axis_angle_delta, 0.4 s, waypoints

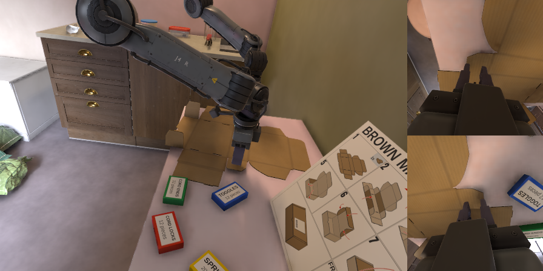R 321 -170 48, 0 10 -99, -3 -99 -10, 26. L 333 154 47, 0 -10 -99, -4 -99 10, 26. Base. Camera 281 -773 474, -10 85 -52, 98 17 10

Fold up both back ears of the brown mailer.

right position: -0.1 -1.1 -2.8; rotation: 1.00 -0.01 -0.01 10.1
left position: -0.1 1.1 -2.7; rotation: -1.00 0.04 -0.01 9.9
base: 0.0 0.0 0.0
